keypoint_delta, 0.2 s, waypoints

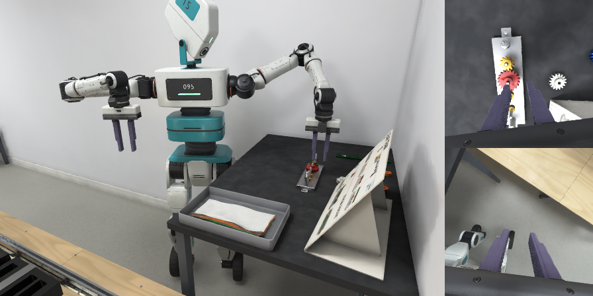R -381 356 983, -1 100 0, -100 -1 8, 40. L 397 447 1052, 0 100 0, 93 0 -38, 32. Base. Camera 538, -1 35 94, 100 3 0

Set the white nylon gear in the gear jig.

R501500499499499501499499500 L547510466506499497495500502 B500500500
